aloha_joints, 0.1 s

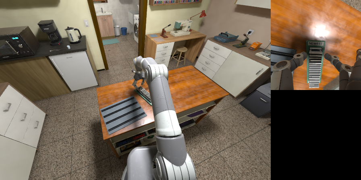R joints -3 59 5 59 -27 73 43, 779 58 91, 2 -3 -100, 58 -82 4, 56, tips 0 -41 176, 30 125 157, 0 39 178, -30 125 156. Torso joints 763. Camera 20 151 832, 68 -5 -73, -7 -100 0
[-0.054, 1.027, 0.080, 1.029, -0.471, 1.267, 0.755, 0.37, 0.000, -0.041, 0.176, 0.030, 0.125, 0.157, 0.000, 0.039, 0.178, -0.030, 0.125, 0.156, 0.763]

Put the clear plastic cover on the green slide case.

[-0.053, 1.023, 0.079, 1.029, -0.471, 1.272, 0.751, 0.23, 0.000, -0.029, 0.176, 0.030, 0.125, 0.156, 0.000, 0.027, 0.178, -0.030, 0.125, 0.156, 0.763]
